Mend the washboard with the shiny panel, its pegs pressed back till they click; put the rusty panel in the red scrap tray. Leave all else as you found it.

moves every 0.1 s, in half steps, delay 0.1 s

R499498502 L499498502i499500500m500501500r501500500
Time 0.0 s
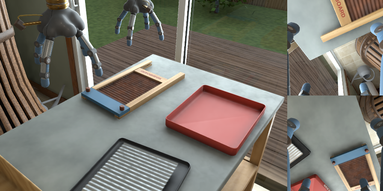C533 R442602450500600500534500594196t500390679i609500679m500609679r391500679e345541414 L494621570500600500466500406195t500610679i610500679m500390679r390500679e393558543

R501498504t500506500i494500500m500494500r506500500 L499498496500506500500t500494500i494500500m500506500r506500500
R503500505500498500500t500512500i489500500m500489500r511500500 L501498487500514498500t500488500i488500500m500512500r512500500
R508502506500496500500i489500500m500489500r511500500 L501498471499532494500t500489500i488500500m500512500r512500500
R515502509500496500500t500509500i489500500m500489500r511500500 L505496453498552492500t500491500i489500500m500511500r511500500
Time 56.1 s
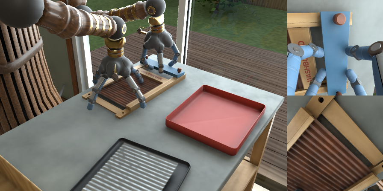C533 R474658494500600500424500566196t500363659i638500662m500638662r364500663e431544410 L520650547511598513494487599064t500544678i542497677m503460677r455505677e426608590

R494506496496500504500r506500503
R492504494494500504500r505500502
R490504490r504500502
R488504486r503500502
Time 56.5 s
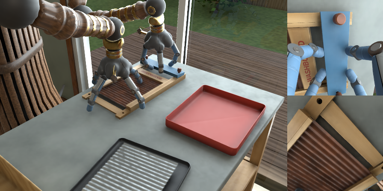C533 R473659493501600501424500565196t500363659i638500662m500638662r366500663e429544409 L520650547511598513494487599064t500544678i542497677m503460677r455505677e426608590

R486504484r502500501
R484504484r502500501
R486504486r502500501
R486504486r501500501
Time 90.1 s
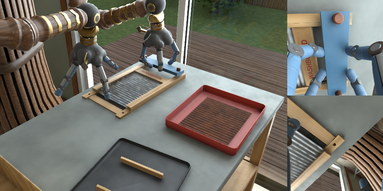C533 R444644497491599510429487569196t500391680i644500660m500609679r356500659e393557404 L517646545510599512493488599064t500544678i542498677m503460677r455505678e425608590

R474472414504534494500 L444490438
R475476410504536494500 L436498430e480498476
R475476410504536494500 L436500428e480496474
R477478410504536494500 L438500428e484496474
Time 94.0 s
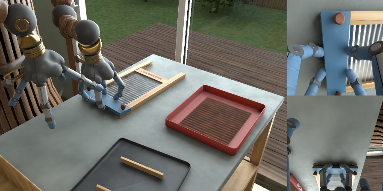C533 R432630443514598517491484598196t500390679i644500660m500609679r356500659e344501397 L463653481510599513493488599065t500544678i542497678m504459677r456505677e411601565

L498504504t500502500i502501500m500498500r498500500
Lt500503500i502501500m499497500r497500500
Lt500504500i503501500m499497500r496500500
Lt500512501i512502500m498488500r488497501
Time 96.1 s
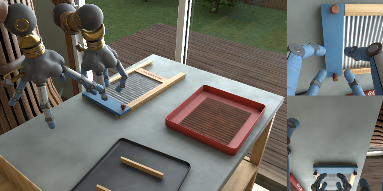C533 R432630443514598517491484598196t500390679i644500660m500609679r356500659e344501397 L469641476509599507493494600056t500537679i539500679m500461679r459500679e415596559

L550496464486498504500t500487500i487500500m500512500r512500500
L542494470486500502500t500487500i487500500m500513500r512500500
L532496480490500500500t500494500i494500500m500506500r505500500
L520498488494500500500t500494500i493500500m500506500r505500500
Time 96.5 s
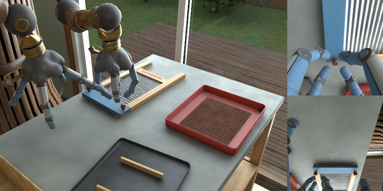C533 R432630443514598517491484598196t500390679i644500660m500609679r356500659e344501397 L480640468506600498492503600027t500521679i525500680m500475679r473500679e420591555

L510498494496500500500t500494500i494500500m500506500r505500500
Li494500500r505500500
Lt500494499i493500499m500507499r506500499
Lt500494499i493500499m500507499r506500499
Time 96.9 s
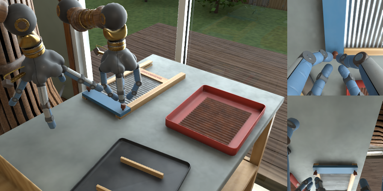C533 R432630443514598517491484598196t500390679i644500660m500609679r356500659e344501397 L482640466505600496492505600014t500515679i519500680m500481680r478500679e421591555

Lt500494500i493500500m500506500r505500500
Lt500495500i494500500m500505500r504500500
Lt500495500i494500499m500506500r505500500
L498506502i492501498m500506499r505500500
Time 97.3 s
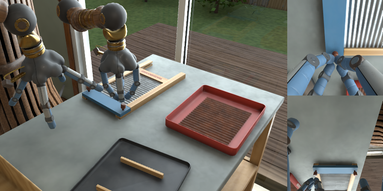C533 R432630443514598517491484598196t500390679i644500660m500609679r356500659e344501397 L482640466506600496492505600003t500509680i513499681m500487680r483500679e421591555

L498516502i493501498m500507499r505500500
L498524502498500500500i493501498r506500500
L500528502r507500499
L500532502r508500498
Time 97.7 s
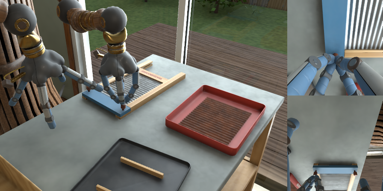C533 R432630443514598517491484598196t500390679i644500660m500609679r356500659e344501397 L482644466505600495492505600000t500509681i513500682m500489681r486500681e421591556

L498532502t500495497i492500496m500506497r506500497
L496536506t500485491i477500486m500521487r520500487
L500536506t500486492i479500488m500519489r518500489
L500538506t500490495i485501492m500513493r511500493
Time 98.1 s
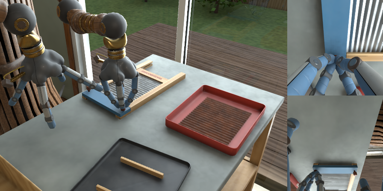C533 R431629444515598517491485598196t500390679i644500660m500609679r356500659e344501397 L482648466506600494492506599000t500508680i512499681m500490680r488500680e421591556

Lt500491496i486501493m500512494r510500495
hold
hold
hold
L502526506
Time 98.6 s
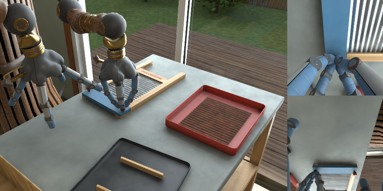C533 R431630444515598517491485598196t500390679i644500660m500609679r356500659e344501397 L482648466506600494492506599000t500508680i512499682m500490681r487500680e421591556

L500510506
L496484510
L486458518t500494496i489501494m500509495r508500496
L458456538e470522520
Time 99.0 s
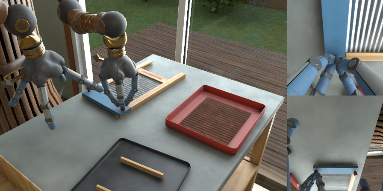C533 R432630443514598517491484598196t500390679i644500660m500609679r356500659e344501397 L481644467505600495492506600000t500508681i512499682m500490681r487500680e420593557

L432474558i488501494m500510495r509500495
L418490570t500491495i484501492m500514493r513500493
L418496570t500489494i482500490m500516491r515500492
L418500570i481500490r515500492
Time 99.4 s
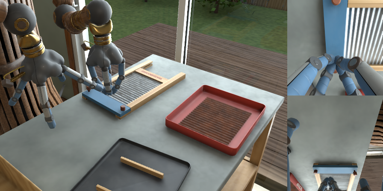C533 R431629444515598517491485598196t500390679i644500660m500609679r356500659e344501397 L465640481506600494492506599000t500508680i512500682m499491681r487500680e410603570

L420500568t500488493i481500489m501516490r516500491
L424498564t500491495i484500491m501514492r513500493
L430498558t500495497i491500495m500507496r506499496
L452498540e466512526
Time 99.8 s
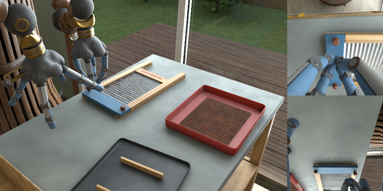C533 R432630443514598517491484598196t500390679i644500660m500609679r356500659e344501397 L449640494506600494492506599000t500509680i512500682m499491681r487500680e404611585

L474500524t500495497i491499495e460502500
L482500514e462498492
L490500508m499508495e476498492
L494498504t500495497
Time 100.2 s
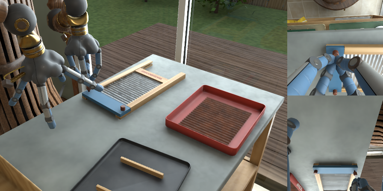C533 R432630443514598517491484598196t500390679i644500660m500609679r356500659e344501397 L445640497505600495492506600000t500509680i512499682m499491681r486500680e396611586

hold
Lt500496497i491499495m499507496
L500502502
L500510502r507500496
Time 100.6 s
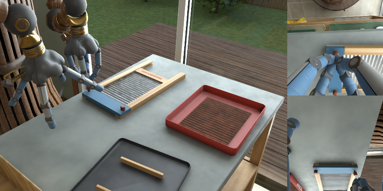C533 R432630444514598517491484598196t500390679i644500660m500609679r356500659e344501397 L445640498505600495492505600000t500509679i512499681m499490680r486500680e396611586

L500520502i492499495
L502528504502500500500
L502532504i492498495
L500532502t500496497
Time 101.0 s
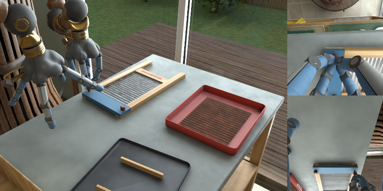C533 R432630443514598517491484598196t500390679i644500660m500609679r356500659e344501397 L446646498505600496492504600000t500509679i512499681m499491680r486500680e397612588

L498532502t500492496i488499494m500510495r510500495
L498540504m500511495
L500538506t500492497i487500494r511500495
L500540506m501511495
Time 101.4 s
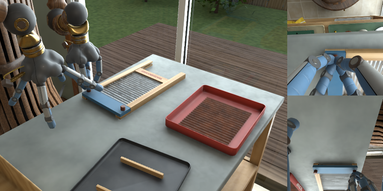C533 R431629444515598517491485598196t500390679i644500660m500609679r356500659e344501397 L445648497506600495492505600000t500508679i512498681m499491680r486500680e397612588

Lt500492497
Li487501493m501512494
Li486501493
hold
L502530504
L502518504i486502493m501512494
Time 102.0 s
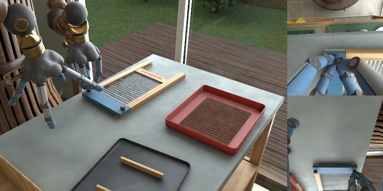C533 R431630444515598517491485598196t500390679i644500660m500609679r356500659e344501397 L445648497506600495492505600000t500507679i512498681m498490680r486500680e397612588

L506492506t500507501i501502498m501498499r498500499
L514464508498500500500t500536504i532502502m501466503r468500502
L538446510496500496500t500558500i554501499m501444500r450500500
L564446516494500494500t500553499i553500498m501448499r449500499e508488476
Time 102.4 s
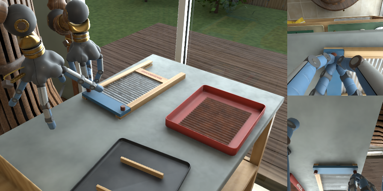C533 R432630443514598517491484598196t500390679i644500660m500609679r356500659e344501397 L448643498506600495492506600029t500526683i524500682m499477682r474500681e398612586

L580454520494500492500t500532495m501464496r466500497
L588462519494500490500t500512497i516500497m500483497
L590462517492500490500
L588462517492500490500
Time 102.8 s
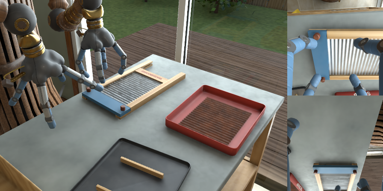C533 R432630444514598517491485598196t500390679i644500660m500609679r356500659e344501397 L466633501512599490493511599118t500570679i568500679m500432679r432500679e402609582

L582466518494498490500
L572470516494498492500
L552478514496500494500
L532486510e506494484
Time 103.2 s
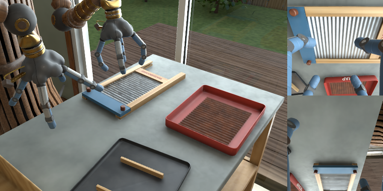C533 R432630443514598517491484598196t500390679i644500660m500609679r356500659e344501397 L484626505517598485493516598120t500570679i570500679m500430679r430500679e407607579

L514492504498500496500
hold
hold
hold
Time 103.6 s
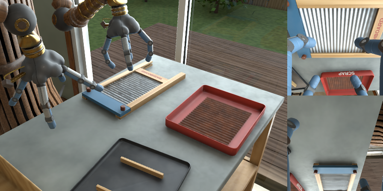C533 R432630443514598517491484598196t500390679i644500660m500609679r356500659e344501397 L487625505518597484494517598120t500570679i570500679m500430679r430500679e407607578

hold
hold
hold
hold
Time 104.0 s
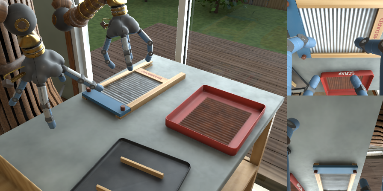C533 R432630443514598517491484598196t500390679i644500660m500609679r356500659e344501397 L487625505519597484494517598120t500570679i570500679m500430679r430500679e407607578

L498500502
hold
hold
hold
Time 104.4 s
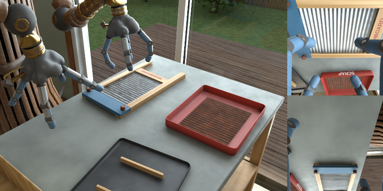C533 R432630443514598517491484598196t500390679i644500660m500609679r356500659e344501397 L487625505519597484494517598120t500570679i570500679m500430679r430500679e407607578

done
